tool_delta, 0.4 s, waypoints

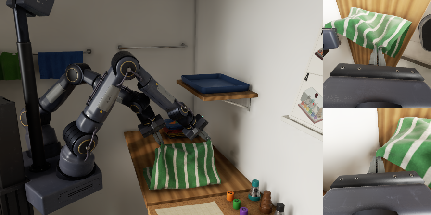R 207 519 1305, 64 69 34, -68 71 -16, 2. L -11 518 1262, 37 89 27, -88 43 -20, 2. Base. Camera 729, 0 27 96, 100 1 0

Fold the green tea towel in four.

R463514523494507501498 L463508527494507501499
